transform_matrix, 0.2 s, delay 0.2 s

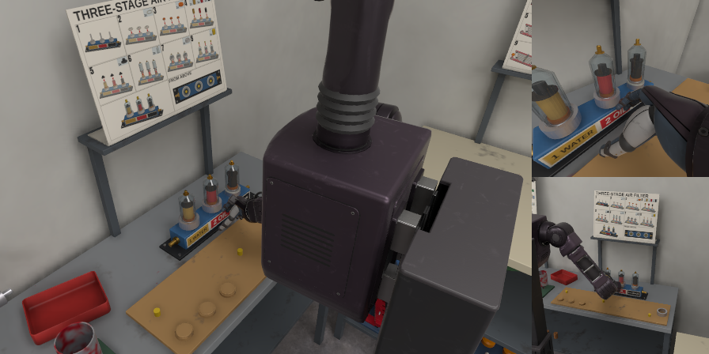R 472 -302 71, 61 31 -73, 45 -89 0, 64, tips 13 -2 104, 21 70 106, 5 80 105, -8 34 56, -18 33 50. Base. Camera -91 410 852, 42 -70 -58, -85 -53 2
matrix: 0.656 0.448 0.607 0.472 0.328 -0.894 0.305 -0.302 0.680 -0.001 -0.733 0.071; gripper: 0.064; thumb: 0.013 -0.002 0.104; index: 0.021 0.070 0.106; middle: 0.005 0.080 0.105; ring: -0.008 0.034 0.056; little: -0.018 0.033 0.050
base: 0.000 0.000 0.000

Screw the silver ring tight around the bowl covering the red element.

matrix: 0.662 0.516 0.544 0.521 0.398 -0.857 0.328 -0.343 0.636 0.000 -0.772 0.073; gripper: 0.069; thumb: 0.013 -0.003 0.104; index: 0.020 0.080 0.105; middle: 0.006 0.080 0.105; ring: -0.008 0.034 0.055
base: 0.000 0.000 -0.001
